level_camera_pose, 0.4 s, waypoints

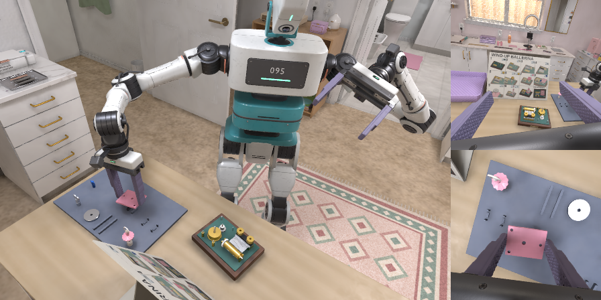R -256 688 610, 8 99 -7, -91 10 39, 73. L 307 370 616, -68 30 -67, -73 -29 61, 128. Base. Camera 1562, 3 62 78, 100 -6 0
R436672402508599493409510539073 L577592404432530433427471561128 B500500500

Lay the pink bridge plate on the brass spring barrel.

R451666397506600493435509575067
